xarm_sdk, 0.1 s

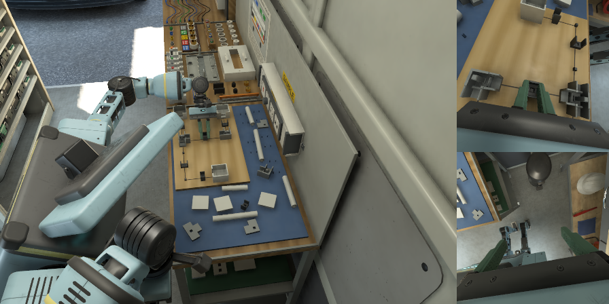R 331 -278 339, 0 0 -100, 0 -100 0, 110. L 465 469 42, 1 -61 -80, -100 -1 0, 18. Base. Camera 417 -559 1009, 10 69 -72, 99 -13 1
right.set_servo_cartesian([330.6, -278.3, 339.2, -180.0, 0.0, 0.0])
right.set_gripper_position(850)
left.set_servo_cartesian([464.5, 468.6, 42.4, 179.9, -37.3, -89.3])
left.set_gripper_position(136)
base.move(0.0, 0.0, 0.0)

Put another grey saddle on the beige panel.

right.set_servo_cartesian([330.5, -278.3, 339.3, -180.0, 0.0, 0.0])
left.set_servo_cartesian([464.1, 468.6, 34.2, 179.9, -37.3, -89.2])
left.set_gripper_position(63)
base.move(0.0, 0.1, 0.0)
